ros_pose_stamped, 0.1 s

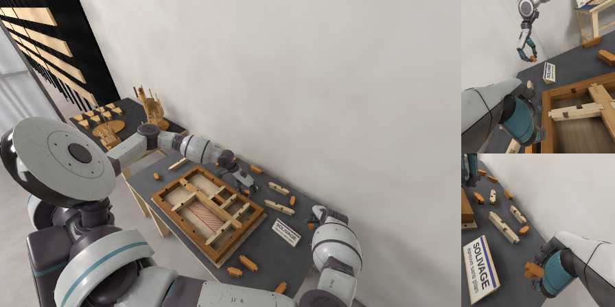R 817 -427 878, 1 0 -100, 86 51 0, 19, tips 21 38 153, 34 77 154, 9 77 154. L 736 -32 889, -1 -1 -100, -38 93 0, 33, tips 21 -31 153, 34 -84 155, 9 -84 154. Base. Camera 135 -567 1848, 53 57 -63, 69 -72 -6
right_pose: {position: {x: 0.8168, y: -0.4272, z: 0.8784}, orientation: {x: 0.496, y: 0.868, z: 0.000, w: 0.004}}
right_gripper: {position: 0.0187}
right_thumb: {thumb_x: 0.0212, thumb_y: 0.0378, thumb_z: 0.1527}
right_index: {index_x: 0.0335, index_y: 0.0767, index_z: 0.1542}
right_middle: {middle_x: 0.0091, middle_y: 0.0770, middle_z: 0.1540}
left_pose: {position: {x: 0.7359, y: -0.0320, z: 0.8894}, orientation: {x: 0.193, y: -0.981, z: 0.002, w: 0.006}}
left_gripper: {position: 0.0326}
left_thumb: {thumb_x: 0.0208, thumb_y: -0.0314, thumb_z: 0.1535}
left_index: {index_x: 0.0338, index_y: -0.0845, index_z: 0.1549}
left_middle: {middle_x: 0.0087, middle_y: -0.0843, middle_z: 0.1540}
base: {forward: 0.0000, left: 0.0000, turn_left: 0.000}

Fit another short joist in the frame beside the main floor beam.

right_pose: {position: {x: 0.7942, y: -0.3869, z: 0.8918}, orientation: {x: 0.524, y: 0.851, z: -0.006, w: 0.008}}
right_gripper: {position: 0.0042}
right_thumb: {thumb_x: 0.0232, thumb_y: 0.0541, thumb_z: 0.1478}
right_index: {index_x: 0.0323, index_y: 0.0681, index_z: 0.1514}
right_middle: {middle_x: 0.0086, middle_y: 0.0693, middle_z: 0.1511}
left_pose: {position: {x: 0.7631, y: -0.0192, z: 0.8886}, orientation: {x: 0.267, y: -0.964, z: 0.003, w: 0.000}}
left_thumb: {thumb_x: 0.0210, thumb_y: -0.0317, thumb_z: 0.1531}
left_index: {index_x: 0.0337, index_y: -0.0842, index_z: 0.1549}
left_middle: {middle_x: 0.0087, middle_y: -0.0844, middle_z: 0.1540}
base: {forward: 0.0000, left: 0.0001, turn_left: 0.000}
